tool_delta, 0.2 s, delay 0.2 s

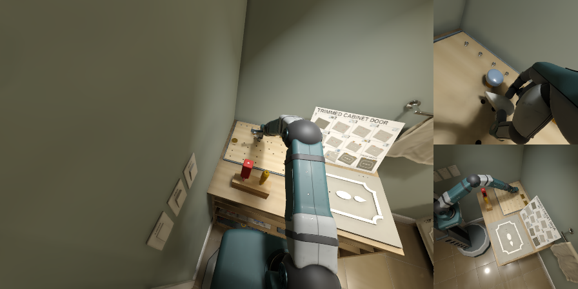R 274 793 694, -13 99 4, 31 0 95, 13, tips 18 27 107, 18 65 108, 6 44 63. Base. Camera 837, 0 78 62, 100 0 0

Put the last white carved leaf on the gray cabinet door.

R432460467498500511487t500504498i501494498m500501499
